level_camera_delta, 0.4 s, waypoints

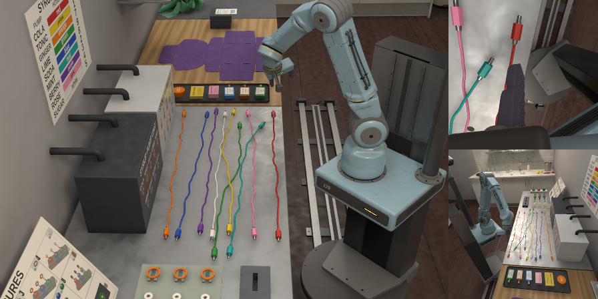R 152 961 1766, 7 91 41, 91 -23 34, 72. Base. Camera 1128, -2 58 81, 100 3 0

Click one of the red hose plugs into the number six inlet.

R485571490503547527500 B500500500
